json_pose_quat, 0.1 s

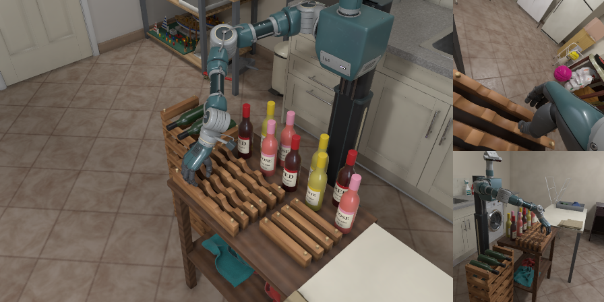R 678 -49 114, -11 1 -99, 99 -7 -11, 40, tips 15 19 125, 21 74 126, 4 74 126, -12 75 122, -28 77 109. Base. Camera 1256 784 1146, -48 -57 -67, -76 65 -1
{"arm": {"position": [0.678, -0.049, 0.114], "rotation": [0.043, -0.730, -0.681, 0.037], "gripper": 0.040, "thumb": [0.015, 0.019, 0.125], "index": [0.021, 0.074, 0.126], "middle": [0.004, 0.074, 0.126], "ring": [-0.012, 0.075, 0.122], "little": [-0.028, 0.077, 0.109]}, "base": [0.000, 0.000, 0.000]}

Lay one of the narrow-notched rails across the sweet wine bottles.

{"arm": {"position": [0.691, -0.021, 0.096], "rotation": [0.036, -0.703, -0.709, 0.038], "index": [0.021, 0.075, 0.126], "ring": [-0.012, 0.074, 0.122]}}
